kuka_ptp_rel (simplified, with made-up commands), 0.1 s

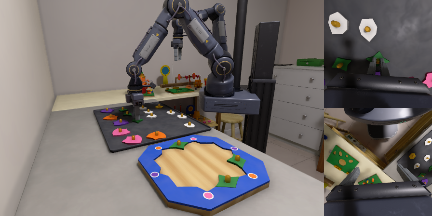R joints -30 10 4 107 -18 75 41, 342 -91 281, 0 0 -100, 0 100 0, 110. L joints 15 36 -21 98 -8 37 13, 426 421 25, 0 0 -100, -61 79 0, 11. Torso joints 510. Base. Camera 56 1183 304, 29 -92 -27, -95 -30 -2

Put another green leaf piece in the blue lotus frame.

L: PTP_REL {A1 -0.45, A2 -1.25, A3 -0.20, A4 0.05, A5 -0.20, A6 1.22, A7 0.02}
L: GRIP(0.2)
